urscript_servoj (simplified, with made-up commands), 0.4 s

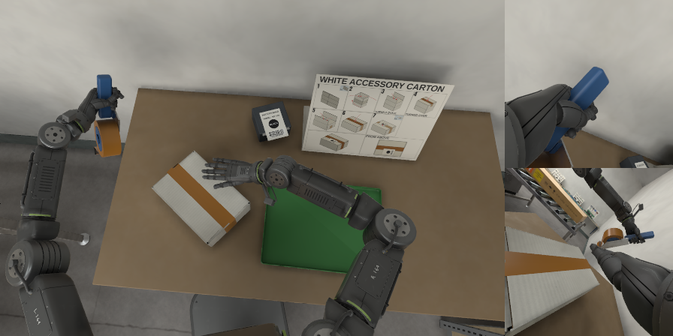R joints 61 51 -76 103 98 -34 -38, 510 -82 166, 15 28 -95, 28 91 31, 24, tips 47 87 62, 23 122 80, 4 126 89, -15 121 82, -33 104 70. L joints 72 33 -59 49 118 -38 22, 750 174 327, 15 -93 -35, -99 -16 3, 0, tips 29 -56 83, 18 -39 97, 4 -25 69, -8 -22 70, -18 -29 72. Torso joints 739. Base. Camera 237 -105 1066, 32 -5 -95, -17 -99 0
right: servoj([1.0664, 0.8896, -1.3351, 1.8031, 1.7047, -0.6004, -0.6619])
right: rq_move(178)
right: set_thumb([0.047, 0.087, 0.062])
right: set_index([0.023, 0.122, 0.080])
right: set_middle([0.004, 0.126, 0.089])
right: set_ring([-0.015, 0.121, 0.082])
right: set_little([-0.033, 0.104, 0.070])
left: servoj([1.2513, 0.5691, -1.0258, 0.8579, 2.0631, -0.6569, 0.3769])
left: rq_move(255)
left: set_thumb([0.029, -0.056, 0.083])
left: set_index([0.018, -0.039, 0.097])
left: set_middle([0.004, -0.025, 0.069])
left: set_ring([-0.008, -0.022, 0.070])
left: set_little([-0.018, -0.029, 0.072])
set_torso([0.739])
set_base([0.000, 0.000, 0.0000])

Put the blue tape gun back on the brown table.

right: servoj([1.0665, 0.8910, -1.3352, 1.8056, 1.7039, -0.5998, -0.6606])
right: rq_move(177)
right: set_thumb([0.047, 0.087, 0.063])
right: set_index([0.022, 0.122, 0.080])
right: set_middle([0.004, 0.129, 0.085])
right: set_little([-0.033, 0.104, 0.071])
left: servoj([1.4071, 0.4313, -1.0921, 0.5342, 1.9931, -1.0179, -0.0627])
left: set_thumb([0.029, -0.078, 0.053])
left: set_index([0.016, -0.032, 0.093])
left: set_middle([0.004, -0.025, 0.064])
left: set_ring([-0.008, -0.022, 0.064])
left: set_little([-0.014, -0.024, 0.064])
set_base([0.000, 0.000, -0.0004])
